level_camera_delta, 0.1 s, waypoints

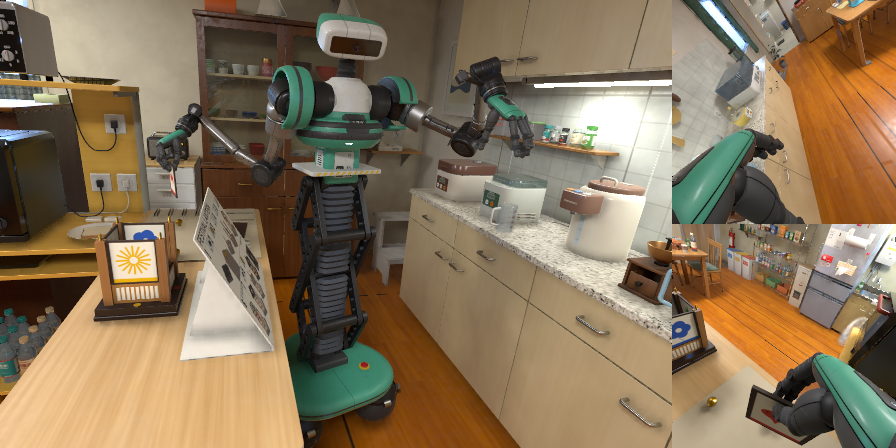R -552 256 1293, 19 93 -31, -85 0 -53, 0, tips 15 39 125, 23 55 125, 6 54 126, -10 43 56, -22 42 51. L 430 98 986, 0 100 0, -47 0 88, 96, tips 15 12 123, 21 -106 124, 4 -106 125, -13 -107 122, -28 -104 102. Base. Camera 1367, 2 32 95, 100 -6 0

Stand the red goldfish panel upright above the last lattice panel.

R522476401499502500499t501515494i499494498m499492496r500499501l501499501 L500501500500500500500 B500500500
